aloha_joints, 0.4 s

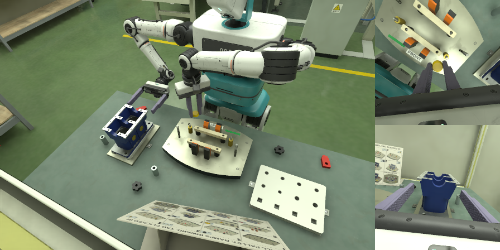R joints 13 91 -93 135 -87 -80 -44, 346 -334 132, 100 9 0, 9 -100 0, 128. L joints 114 -1 -100 107 -69 74 -27, 289 -66 160, 0 2 -100, 77 -64 -1, 28. Torso joints 348. Base. Camera 818 277 796, -53 -39 -75, -51 85 -8
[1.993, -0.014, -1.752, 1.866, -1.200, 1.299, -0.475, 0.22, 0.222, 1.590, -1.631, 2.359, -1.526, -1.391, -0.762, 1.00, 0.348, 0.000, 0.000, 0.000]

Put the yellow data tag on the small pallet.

[1.877, -0.204, -1.855, 1.743, -1.314, 1.190, -0.407, 0.00, 0.221, 1.591, -1.631, 2.358, -1.529, -1.390, -0.760, 1.00, 0.348, 0.000, 0.000, 0.000]
